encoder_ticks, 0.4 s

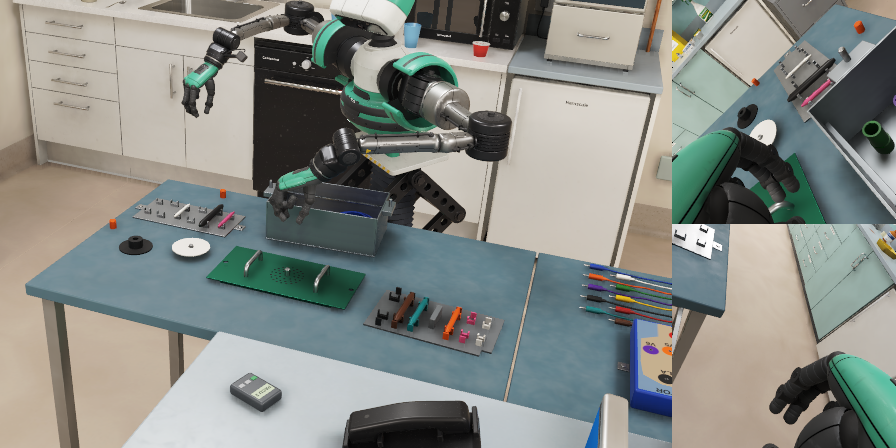R joints 45 97 -38 125 83 -52 20, 448 -330 972, -1 0 -100, 97 26 0, 25, tips 15 27 125, 24 67 126, 6 66 125, -10 40 66, -21 39 60. L joints 110 91 -103 106 111 -53 -40, 474 370 957, 9 0 -100, -68 73 -6, 19, tips 15 -30 124, 24 -64 125, 6 -64 125, -10 -40 66, -21 -39 59. Torso joints 236. Base. Camera 1170 1825 1750, -43 -78 -45, -89 46 6
2563,3156,1621,3472,2997,1460,2276,25,15,27,125,24,67,126,6,66,125,-10,40,66,-21,39,60,3298,3088,873,3259,3312,1440,1588,19,15,-30,124,24,-64,125,6,-64,125,-10,-40,66,-21,-39,59,236,0,0,2048

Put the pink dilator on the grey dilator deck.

2562,3155,1621,3471,2997,1461,2276,25,15,26,125,24,68,126,6,66,125,-10,40,66,-21,39,60,3364,2956,800,3292,3260,1534,1773,19,15,-30,125,24,-63,125,6,-63,125,-10,-40,65,-21,-39,60,236,0,0,2048
